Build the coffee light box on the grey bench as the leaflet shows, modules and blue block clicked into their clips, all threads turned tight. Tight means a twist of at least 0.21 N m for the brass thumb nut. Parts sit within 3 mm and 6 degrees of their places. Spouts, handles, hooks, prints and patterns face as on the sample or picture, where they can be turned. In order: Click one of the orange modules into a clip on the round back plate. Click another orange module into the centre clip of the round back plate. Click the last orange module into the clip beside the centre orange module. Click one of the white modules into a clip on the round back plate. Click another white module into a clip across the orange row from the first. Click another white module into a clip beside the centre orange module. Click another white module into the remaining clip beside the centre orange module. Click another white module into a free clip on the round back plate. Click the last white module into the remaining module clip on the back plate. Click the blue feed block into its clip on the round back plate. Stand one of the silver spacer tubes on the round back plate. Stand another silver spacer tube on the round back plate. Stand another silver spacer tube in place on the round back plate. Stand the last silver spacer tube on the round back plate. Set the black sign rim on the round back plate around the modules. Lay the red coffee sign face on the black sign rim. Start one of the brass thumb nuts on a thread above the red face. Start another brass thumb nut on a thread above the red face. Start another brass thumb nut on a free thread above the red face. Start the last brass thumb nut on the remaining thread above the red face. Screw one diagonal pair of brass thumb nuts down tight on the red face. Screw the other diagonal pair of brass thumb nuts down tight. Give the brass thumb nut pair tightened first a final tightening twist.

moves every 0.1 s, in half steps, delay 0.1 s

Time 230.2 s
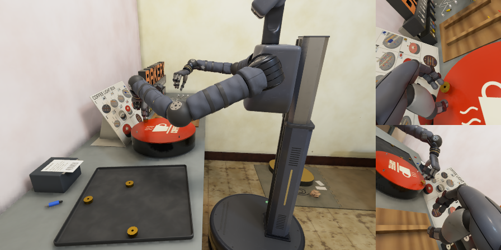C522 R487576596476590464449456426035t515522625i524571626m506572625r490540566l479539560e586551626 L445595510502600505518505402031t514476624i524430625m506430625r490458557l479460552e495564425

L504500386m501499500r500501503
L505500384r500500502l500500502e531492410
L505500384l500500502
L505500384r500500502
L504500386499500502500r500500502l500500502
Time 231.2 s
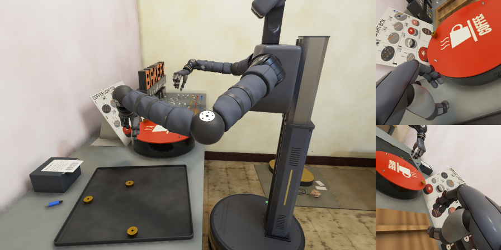C522 R487576596476590464449456426035t515522625i524571626m506572625r490540566l479539560e586551626 L448594445500600503519503402034t515478624i524429625m507429625r490459565l478461559e515559382

L502500384e536470457
L503502387e534470463
L503518390
L503536400499500502500
L504558431
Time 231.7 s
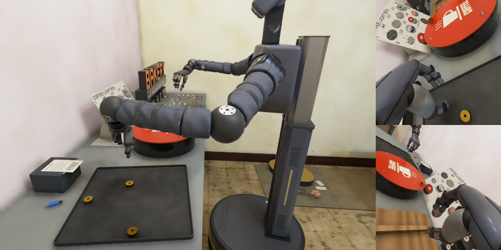C522 R487576596476590464449456426035t515522625i524571626m506572625r490540566l479539560e586551626 L449597414500600502519502402034t515478624i524429625m507429625r490460566l479461560e525552371

L502572466
L500562490
L500540500
L500518500
hold
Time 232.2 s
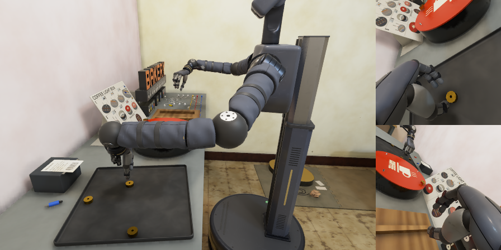C522 R487576596476590464449457426035t515522625i524571626m506572625r490540566l479539560e586551626 L449612407500600502519502402034t515478624i524429625m507429625r490460566l479461560e527556371

hold
hold
L499516502
L500532503
L500540503498502499500
L499538502
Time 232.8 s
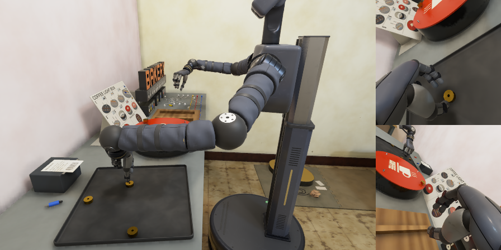C522 R487576596476590464449457426035t515522625i524571626m506572625r490540566l479539560e586551626 L449615407499600502519502402034t515478624i524429625m507429625r490460566l479461560e527557372

L499530502
L502522501t500497500i500503500m500504500
L500512500t500496500i500504500m500505500
L500506500i500504500m500505500
Lt500497500i500504500m500505500
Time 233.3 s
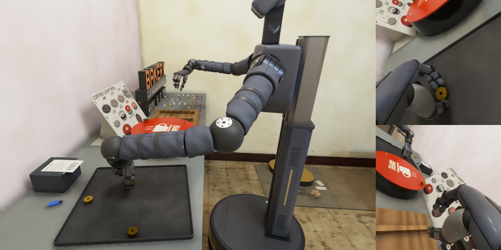C522 R487576596476590464449457426035t515522625i524571626m506572625r490540566l479539560e586551626 L449623407500600501518501402029t515475624i524431625m507432625r490460566l479461560e526561374

Lt500497500i500504500m500505500
Lt500497500i500504500m500505500
Lt500501500i500504500m500501499
Lt500498500i499500500m500502499
Lt500493498i499501499m500503498r500500499l500500499
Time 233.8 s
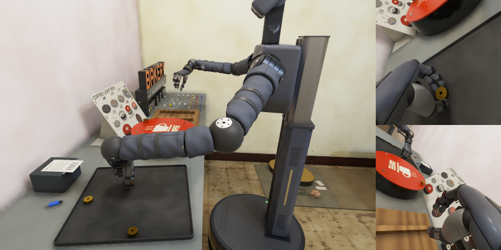C522 R487576596476590464449457426035t515522625i524571626m506572625r490540566l479539560e586551626 L449623408500600501518501402022t515474624i524436625m507437626r490460566l479461560e526561374

L501498498t501490498i499502499m500504499r500500497l500500497
L500486500t501492498l501500497
L500470500i500504499r500500497
L500442500m499505498r500500497l501499497e504472485
L502418501t500492498e505460481
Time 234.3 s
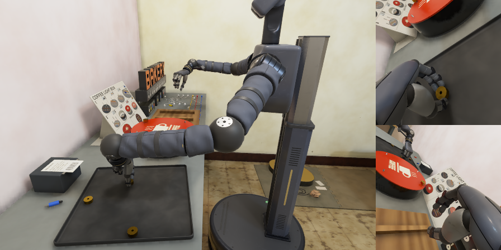C522 R487576596476590464449457426035t515522625i524571626m506572625r490540566l479539560e586551626 L449620407500600501518501402021t515472624i524435625m507437625r490460563l479461557e526560373

L508402516r500500497l500500498
L515400535500498500500t500490498i499505499r500499497l500500498
L529426564500494500500l500500498
L539458590500492500500t501490498m500505499r500499498l500499498
L546482603501494498500i499506498m500506498r500499498
